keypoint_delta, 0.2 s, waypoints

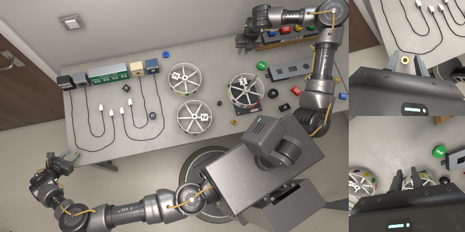R 340 1116 666, 0 100 0, 100 0 3, 24. L -496 1205 166, 23 71 67, 95 0 -32, 41. Base. Camera 1269, 0 96 28, 100 0 0

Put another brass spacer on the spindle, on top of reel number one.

R500500500500500501500500501 L500513500 B500500500
